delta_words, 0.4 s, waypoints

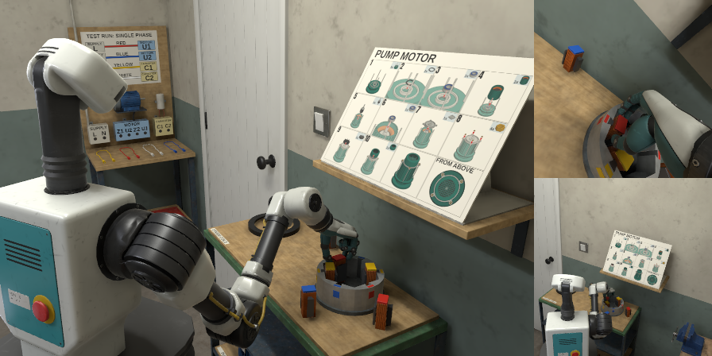R 183 596 1063, 9 100 3, 86 -9 50, 40, tips 15 20 124, 24 74 125, 6 74 125, -10 42 59, -22 41 54. Base. Camera 693, 0 33 94, 100 1 0

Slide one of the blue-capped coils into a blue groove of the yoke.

R left 2 up 24 near 3 tipaway 1 ccw 7 tipleft 1 open 10t500495500i500505500m501505500r500499505l501498504 B500500500
